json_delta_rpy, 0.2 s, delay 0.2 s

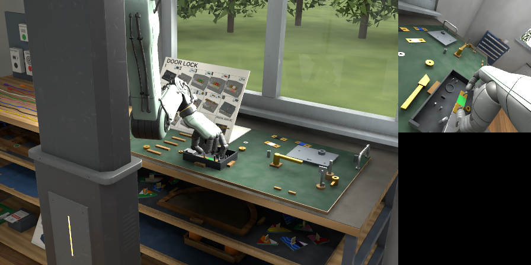R 509 52 38, 6 -1 -100, 0 -100 1, 36, tips 21 19 135, 21 94 136, 8 54 76, -13 52 67. Base. Camera -800 -758 735, 78 51 -37, 55 -83 1

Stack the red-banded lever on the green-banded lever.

{"arm": {"position": {"x": 0.1, "y": 0.1, "z": 15.4}, "grip": 0.35, "middle": {"middle_x": 0.0, "middle_y": 0.4, "middle_z": 4.3}, "ring": {"ring_x": 0.0, "ring_y": -0.6, "ring_z": 3.1}}}
